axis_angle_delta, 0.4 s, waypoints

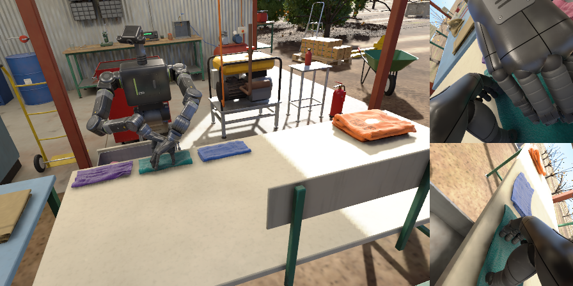R 554 22 821, 31 2 -95, 1 100 2, 68, tips 15 5 124, 21 89 125, 4 88 125, -12 89 122, -27 91 109. L 649 18 821, 14 -2 -99, 1 100 -2, 69, tips 15 -5 124, 21 -89 126, 4 -89 125, -13 -89 122, -27 -88 109. Base. Camera 1762 17 1516, -85 20 -48, 26 96 -6

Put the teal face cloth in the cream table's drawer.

right position: 0.0 -0.1 -0.5; rotation: -0.68 0.74 0.00 0.1; gripper: 6.9; thumb: 0.0 0.0 0.0; index: 0.0 -0.1 0.0; middle: 0.0 -0.1 0.0; ring: 0.0 0.0 0.0
left position: -0.1 0.0 -0.4; rotation: 0.16 0.98 0.07 0.8; gripper: 6.7; thumb: 0.0 -0.3 0.1; index: 0.0 0.0 0.0; ring: 0.0 0.0 0.0; little: 0.0 -0.2 -0.1
base: 0.1 0.0 0.0
